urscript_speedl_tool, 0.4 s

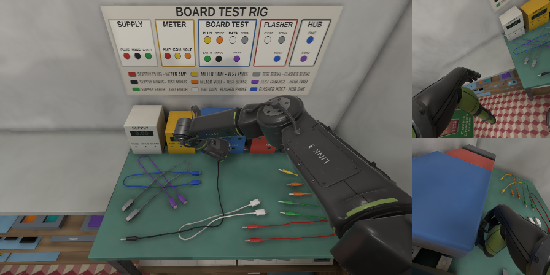R 48 561 523, 2 94 34, 100 1 -9, 0, tips 18 36 106, 19 55 107, 7 45 62, -10 43 56, -22 42 51. L -407 327 105, 1 100 0, 32 0 -95, 96, tips 15 12 123, 21 -106 124, 4 -106 125, -13 -107 122, -28 -104 102. Base. Head -19 42. Camera 585, 0 67 74, 100 0 0

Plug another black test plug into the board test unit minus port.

speedl(in_tool([0.000, 0.000, 0.000, 0.00, 0.00, 0.00]), a=5) # right
rq_move(247) # right
set_thumb([-0.011, -0.059, 0.032]) # right
set_index([-0.010, 0.048, 0.029]) # right
set_middle([0.000, 0.000, 0.000]) # right
set_ring([0.000, 0.000, 0.000]) # right
set_little([0.000, 0.000, 0.000]) # right
speedl(in_tool([0.000, 0.000, 0.000, 0.00, 0.00, 0.00]), a=5) # left
rq_move(0) # left
set_thumb([0.000, 0.000, 0.000]) # left
set_index([0.000, 0.000, 0.000]) # left
set_middle([0.000, 0.000, 0.000]) # left
set_ring([0.000, 0.000, 0.000]) # left
set_little([0.000, 0.000, 0.000]) # left
set_base([-0.001, 0.000, -0.001])
set_head([0.00, 0.00])
